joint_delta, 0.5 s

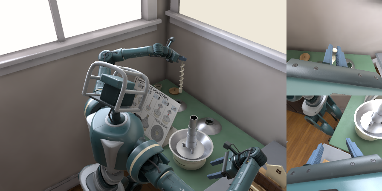R joints 111 87 -101 103 -41 109 -95, 292 -349 242, -39 59 -70, 83 55 0, 66. L joints 132 47 -115 89 -99 47 42, 648 251 420, 86 -12 -49, -14 -99 0, 11. Torso joints 315. Base. Camera -337 -775 1167, 45 67 -59, 82 -57 -3

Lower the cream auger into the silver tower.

R500500500500500500501500 L538476592563640527397489
